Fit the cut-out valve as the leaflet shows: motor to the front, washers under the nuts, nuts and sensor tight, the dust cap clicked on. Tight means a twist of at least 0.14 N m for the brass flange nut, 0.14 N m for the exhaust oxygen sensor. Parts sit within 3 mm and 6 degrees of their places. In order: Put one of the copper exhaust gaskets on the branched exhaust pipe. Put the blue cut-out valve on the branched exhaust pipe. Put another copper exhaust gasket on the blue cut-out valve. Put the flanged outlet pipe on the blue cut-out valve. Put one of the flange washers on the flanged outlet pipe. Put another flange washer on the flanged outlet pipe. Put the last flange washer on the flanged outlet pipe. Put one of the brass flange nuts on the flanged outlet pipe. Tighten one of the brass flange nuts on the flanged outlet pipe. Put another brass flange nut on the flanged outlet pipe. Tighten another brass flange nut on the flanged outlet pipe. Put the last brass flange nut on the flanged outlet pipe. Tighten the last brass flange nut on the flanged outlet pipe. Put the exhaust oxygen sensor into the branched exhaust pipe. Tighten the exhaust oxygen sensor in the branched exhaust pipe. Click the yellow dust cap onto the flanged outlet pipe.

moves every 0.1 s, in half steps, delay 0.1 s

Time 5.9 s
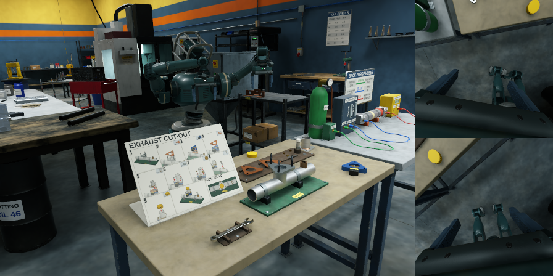C517 R494569676500600500404500473110e420526681 L583560717499600500403500474110e594519790

hold
hold
hold
hold
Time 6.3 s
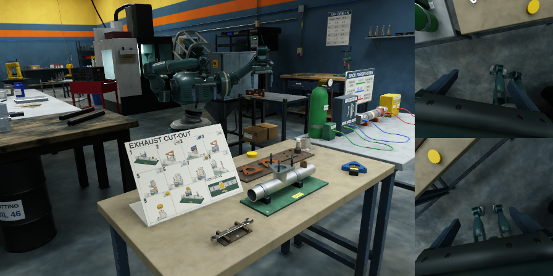C517 R494569676500600500404500473110e419525680 L583560717499600501403500474110e594518790

B502499498
B507497493
B514493485
B522488476
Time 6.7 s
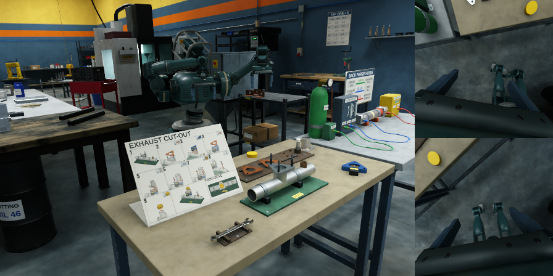C517 R493569674500600499403500475110e419525680 L582559714499600500403499475110e594518788

B530484468
B537480460
B542477454
B547474448
